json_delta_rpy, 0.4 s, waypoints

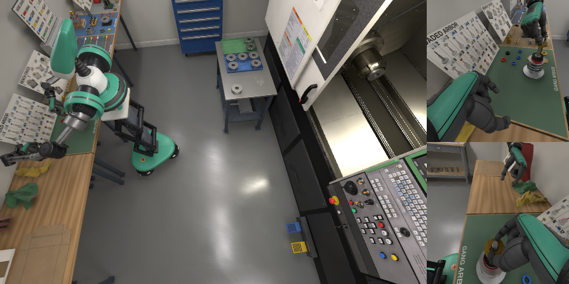R 406 -23 199, -46 21 -86, 42 91 0, 17, tips 16 24 124, 15 68 125, 6 45 63, -10 43 56, -22 42 51. L 497 273 202, -41 -28 -87, -57 82 1, 35, tips 15 -13 125, 15 -81 125, 7 -44 74, -10 -41 66, -21 -39 60. Base. Camera -684 943 1361, -4 -43 -90, -99 13 -2

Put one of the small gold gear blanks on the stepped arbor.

{"right": {"position": {"x": 0.0, "y": 0.0, "z": -10.0}, "rotation": {"roll": 0.0, "pitch": 0.0, "yaw": -0.1}, "grip": 0.02, "thumb": {"thumb_x": 1.2, "thumb_y": 18.3, "thumb_z": -5.2}, "index": {"index_x": 2.8, "index_y": -17.6, "index_z": -5.7}, "middle": {"middle_x": 0.0, "middle_y": 0.0, "middle_z": -0.1}, "ring": {"ring_x": -0.1, "ring_y": 0.2, "ring_z": -0.4}, "little": {"little_x": 0.3, "little_y": 0.0, "little_z": 0.1}}, "left": {"position": {"x": -0.4, "y": -1.0, "z": 0.9}, "thumb": {"thumb_x": 0.1, "thumb_y": 0.8, "thumb_z": 0.0}, "index": {"index_x": -0.1, "index_y": -0.3, "index_z": 0.0}, "middle": {"middle_x": 0.0, "middle_y": 0.0, "middle_z": 0.1}, "ring": {"ring_x": 0.0, "ring_y": -0.1, "ring_z": 0.0}, "little": {"little_x": 0.3, "little_y": 0.1, "little_z": 0.0}}, "base": {"forward": 0.4, "left": -0.1, "turn_left": 0.0}}
